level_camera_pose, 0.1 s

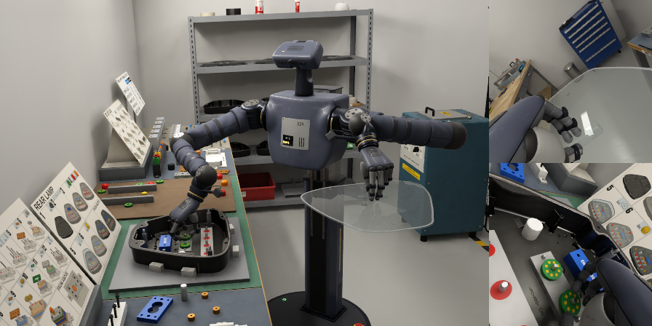R -225 707 1486, 0 100 0, -82 0 -57, 17, tips 16 25 107, 17 68 108, 6 45 63, -10 43 56, -22 42 51. L 342 501 1294, 3 98 -18, -15 19 97, 7, tips 16 -35 124, 24 -58 125, 7 -57 125, -10 -43 56, -22 -42 51. Base. Camera 734, -1 29 96, 100 4 0
R444677622500600500418500443017t500500500i500500500m500500500r500500500l500500500 L586625573503598482485519597007t500500500i500500500m500500500r500500500l500500500 B500500500

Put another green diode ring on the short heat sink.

R444677622500600500418500443002t500507498i502490496l501500500 L586625574503598481485519597000t501481493i497509496m499511494l501501501
